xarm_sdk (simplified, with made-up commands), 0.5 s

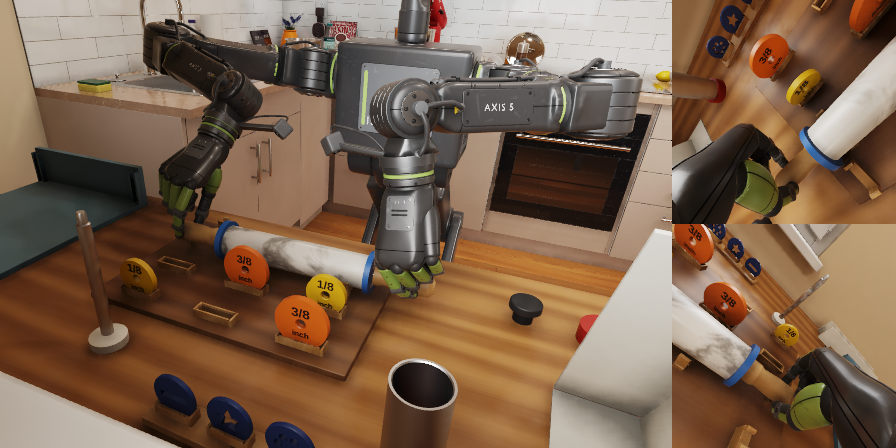R 525 -204 48, 12 -13 -98, 99 0 12, 9, tips 15 37 125, 15 78 125, 6 44 74, -10 40 66, -22 39 60. L 529 156 50, -47 27 -84, -87 0 49, 10, tips 16 -31 124, 15 -66 125, 7 -45 63, -10 -43 56, -22 -42 51. Camera 1047 240 378, -84 -32 -44, -38 93 4
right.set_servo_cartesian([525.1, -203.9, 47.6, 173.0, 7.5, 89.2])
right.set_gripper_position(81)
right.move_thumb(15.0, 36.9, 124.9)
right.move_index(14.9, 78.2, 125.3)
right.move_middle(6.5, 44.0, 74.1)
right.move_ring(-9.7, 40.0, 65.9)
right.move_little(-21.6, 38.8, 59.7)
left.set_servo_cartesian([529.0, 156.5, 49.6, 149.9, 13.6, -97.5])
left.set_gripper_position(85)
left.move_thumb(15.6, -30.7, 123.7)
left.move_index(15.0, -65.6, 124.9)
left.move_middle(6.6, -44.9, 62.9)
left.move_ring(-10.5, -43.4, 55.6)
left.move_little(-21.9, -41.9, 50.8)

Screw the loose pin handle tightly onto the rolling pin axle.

right.set_servo_cartesian([529.8, -203.3, 47.6, 210.1, 6.8, 93.9])
right.set_gripper_position(0)
right.move_thumb(16.0, 48.7, 119.8)
right.move_index(15.9, 64.5, 123.3)
right.move_middle(6.5, 44.0, 69.9)
right.move_ring(-9.7, 40.0, 61.8)
right.move_little(-20.7, 39.3, 55.6)
left.set_servo_cartesian([523.5, 158.4, 45.6, 199.7, 15.2, -83.8])
left.set_gripper_position(0)
left.move_thumb(17.9, -50.1, 117.3)
left.move_index(18.3, -46.2, 118.8)
left.move_middle(6.6, -45.0, 62.9)
left.move_ring(-10.7, -43.7, 55.4)
left.move_little(-21.5, -41.9, 50.8)
